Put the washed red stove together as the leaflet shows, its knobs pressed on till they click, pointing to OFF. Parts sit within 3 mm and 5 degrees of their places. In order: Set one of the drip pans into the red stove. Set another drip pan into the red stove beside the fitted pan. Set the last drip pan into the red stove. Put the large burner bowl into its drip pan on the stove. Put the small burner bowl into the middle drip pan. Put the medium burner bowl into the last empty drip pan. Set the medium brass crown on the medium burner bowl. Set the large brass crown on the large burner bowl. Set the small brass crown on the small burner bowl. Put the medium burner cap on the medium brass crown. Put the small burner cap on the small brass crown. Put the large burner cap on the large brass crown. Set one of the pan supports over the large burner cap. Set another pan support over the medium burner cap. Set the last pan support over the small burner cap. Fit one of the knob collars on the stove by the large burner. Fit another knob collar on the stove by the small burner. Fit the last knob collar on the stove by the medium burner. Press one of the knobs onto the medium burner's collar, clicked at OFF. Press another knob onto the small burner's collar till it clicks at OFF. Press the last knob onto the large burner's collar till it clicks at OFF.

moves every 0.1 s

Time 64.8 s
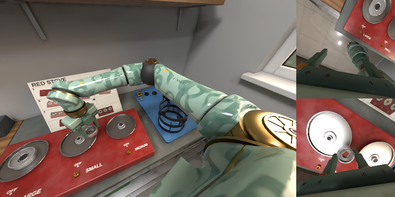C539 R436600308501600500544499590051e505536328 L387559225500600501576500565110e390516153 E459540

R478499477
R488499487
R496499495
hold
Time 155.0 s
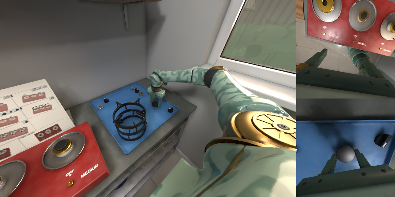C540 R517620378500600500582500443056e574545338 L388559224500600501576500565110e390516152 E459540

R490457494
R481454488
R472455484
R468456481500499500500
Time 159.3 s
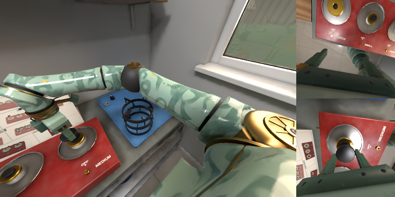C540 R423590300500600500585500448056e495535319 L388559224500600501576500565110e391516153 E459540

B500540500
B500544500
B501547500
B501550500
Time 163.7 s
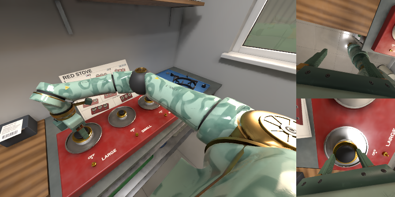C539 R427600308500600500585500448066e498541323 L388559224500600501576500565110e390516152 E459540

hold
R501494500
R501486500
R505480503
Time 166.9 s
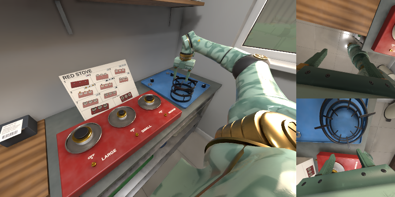C539 R558577392499600499585500447066e592533329 L388559224500600501576500565110e390516152 E459540

R526496517
R515498510
R506499504
hold
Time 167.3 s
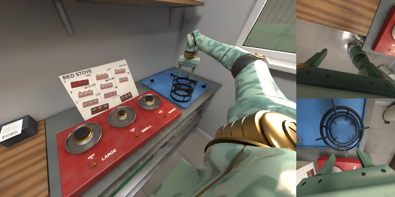C539 R564576396500600500585500447066e591532330 L388559224500600501576500565110e390516152 E459540

hold
hold
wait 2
R499499499
hold
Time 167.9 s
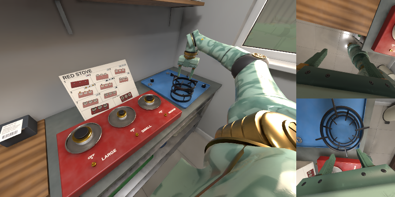C539 R564576396500600500585500447066e592532329 L388559224500600501576500565110e390516152 E459540

hold
R500500500
R500501500500500500460
R500506501500501500460
R501513502500501500465
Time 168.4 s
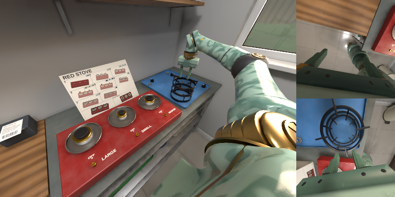C539 R563577396500600500584500446026e591532330 L388559224500600501576500565110e390516152 E459540

R501518501
R501518500
R500514500
R500510500
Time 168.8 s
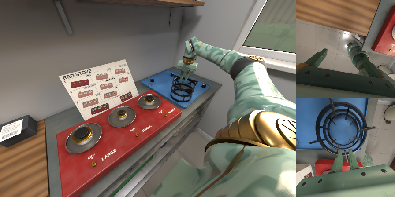C539 R564584396500600500584500446020e592534330 L388559224500600501576500565110e390516152 E459540

R500506500
hold
hold
hold
hold
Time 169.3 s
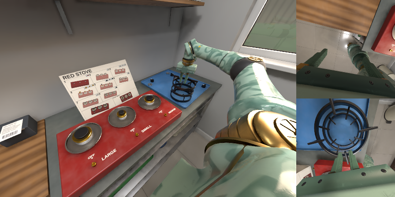C539 R564586396500600500584500446020e592535330 L388559224500600501576500565110e390516152 E459540

R501499499500500500480
hold
hold
hold
R500498500
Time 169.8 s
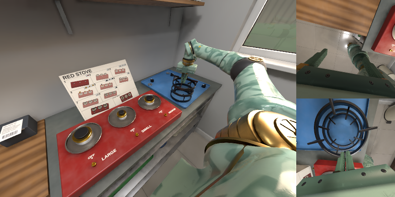C539 R564586396500600500584500446004e592535329 L388559224500600501576500565110e390516152 E459540

R500491500
R498483499
R491478493501499500500
R483478486501497500500e504492497 Le500500500
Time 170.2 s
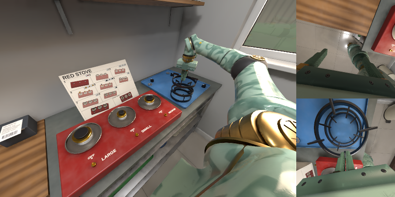C540 R562581395500600499584500446004e592534329 L388559224500600501576500565110e390516152 E459540

R473486478501493500500
R464495472501488500500
R462500470500484500500
R465501472500482500500
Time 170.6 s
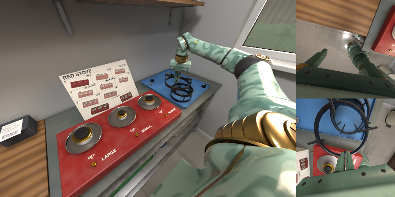C540 R547578383500600500593500464004e594533328 L388559224500600501576500565110e390516152 E459540

R466501473500481500500
R467500474500481500500
R466500474500481500500
R467500473501481500500
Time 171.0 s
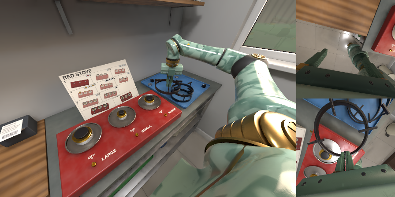C540 R533579372500600499600500491004e592532329 L388559224500600501576500565110e390516152 E459540

R467500473501481500500
R467500474500481500500
R466500474500482500500e484494509
R466500474501482500500e483493508
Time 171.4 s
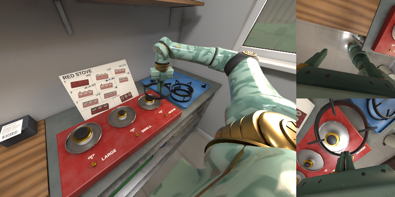C540 R519580361501600500598499518004e586531333 L388559224500600501576500565110e390516152 E459540

R467500474501482501500e482494508
R468500473500481501500e481495508
R468500474500481500500
R467500474501481500500
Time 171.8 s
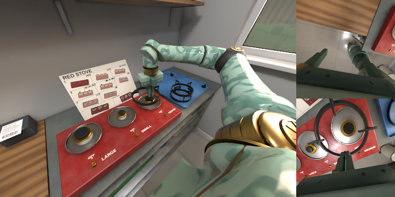C540 R504581350501600500589500545004e577529336 L388559224500600501576500565110e390516152 E459540

R466500474501481501500
R467500474501482501500
R468500474500482501500
R467500474500482500500
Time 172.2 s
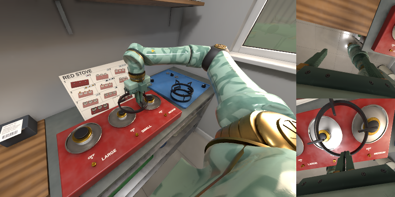C540 R491582339501600499573500568004e565527340 L388559224500600501576500565110e390516152 E459540

R467499474500482500500
R467499474501482501500
R467500474501481502500
R467500474500481501500
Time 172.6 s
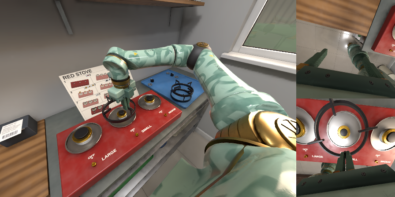C539 R476582328501600500551500586004e550526341 L388559224500600501576500565110e390516152 E459540

R468500474500482501500
R467500475501482501500
R466500474501482501500
R465500473500482501500
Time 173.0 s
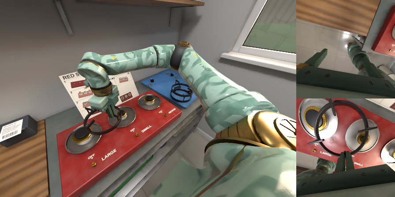C540 R464583319501600500530499596004e533525339 L388559224500600501576500565110e390516152 E459540

R464500471500485501500
R465500471500489501500
R471500477500493501500
R481501485
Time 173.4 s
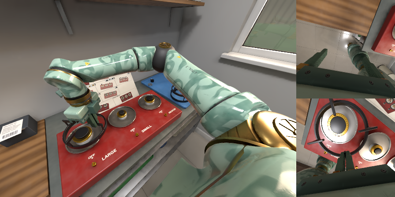C539 R449584307502600500512500599004e517525333 L388559224500600501576500565110e390516152 E459540

R491500493
hold
R500498500
hold
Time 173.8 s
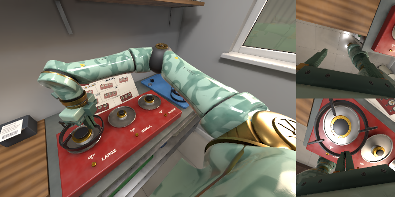C540 R447584305501600500512500599004e514525332 L388559224500600501576500565110e390516152 E459540

R499499500
R492502501500500502500
R486507501
R488517501
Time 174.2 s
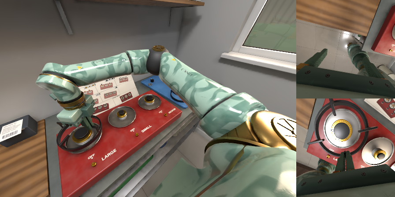C539 R444586306500600500512500599004e512526331 L388559224500600501576500565110e390516152 E459540

R494526501
R499524500
R501517500
R501512500
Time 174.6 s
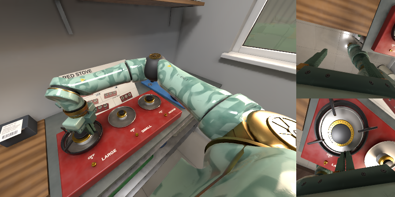C540 R442596306500600500512500599004e510532331 L388559224500600501576500565110e390516152 E459540

R500509500
R500504500
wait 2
R500499500
hold
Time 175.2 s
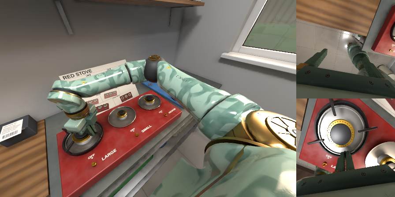C539 R442598306500600500512500599004e510534331 L388559224500600501576500565110e390516152 E459540

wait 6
R501499500500500500515
hold
R500500499
hold
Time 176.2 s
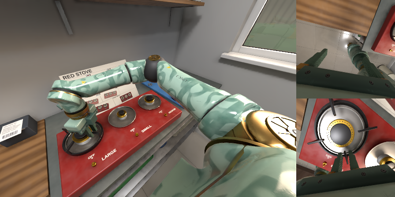C539 R442598306500600500512500599019e510534331 L388559224500600501576500565110e390516152 E459540

R500498500
R501491500
R503484501
R510480505
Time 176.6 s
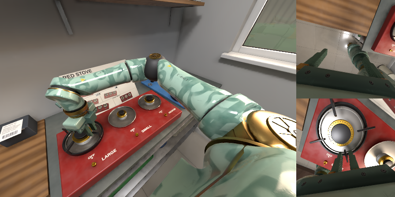C539 R442595306500600500512500599019e510532331 L388559224500600501576500565110e390516152 E459540

R519482512500501500500
R532489521500503500500
R542497528500505500500
R546500531500508500500
